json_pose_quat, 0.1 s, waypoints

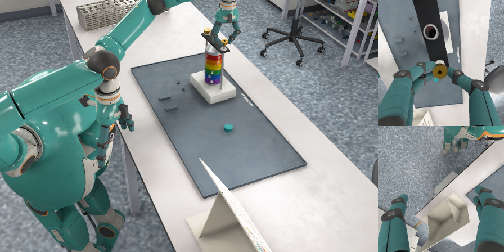R 319 -192 367, 0 0 -100, 1 100 0, 126, tips 0 -75 146, 12 74 147, -12 74 147. L 418 556 291, -1 3 -100, 86 50 0, 19, tips 0 18 145, 12 -18 146, -12 -17 146. Base. Camera 750 -881 1108, -24 72 -65, 95 32 1
{"right": {"position": [0.319, -0.192, 0.367], "rotation": [0.002, 0.003, 1.000, 0.000], "gripper": 0.126, "thumb": [0.000, -0.075, 0.146], "index": [0.012, 0.074, 0.147], "middle": [-0.012, 0.074, 0.147]}, "left": {"position": [0.418, 0.556, 0.291], "rotation": [0.012, -0.498, -0.867, -0.009], "gripper": 0.019, "thumb": [0.000, 0.018, 0.145], "index": [0.012, -0.018, 0.146], "middle": [-0.012, -0.017, 0.146]}, "base": [0.000, 0.000, 0.000]}

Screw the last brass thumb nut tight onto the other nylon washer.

{"right": {"position": [0.319, -0.191, 0.367], "rotation": [0.000, 0.000, 1.000, 0.000]}, "left": {"position": [0.418, 0.556, 0.284], "gripper": 0.005, "thumb": [0.000, 0.008, 0.141], "index": [0.012, -0.008, 0.143], "middle": [-0.012, -0.011, 0.144]}}
